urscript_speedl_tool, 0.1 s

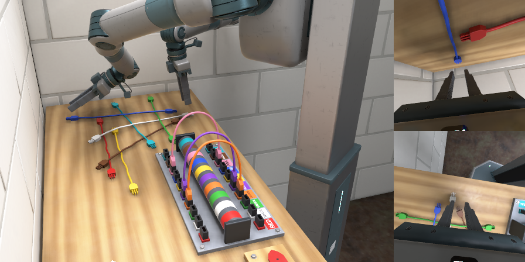R -44 624 1448, 15 99 5, 30 0 -95, 32. L -473 651 1458, -83 55 -10, 12 0 -99, 32. Base. Camera 710, 0 46 89, 100 1 0

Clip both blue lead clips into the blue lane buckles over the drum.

speedl(in_tool([0.000, 0.000, 0.000, 0.00, 0.00, 0.00]), a=5) # right
rq_move(191) # right
speedl(in_tool([0.037, 0.005, 0.023, 0.00, 0.00, 0.00]), a=5) # left
rq_move(191) # left
set_base([0.000, 0.000, 0.00])
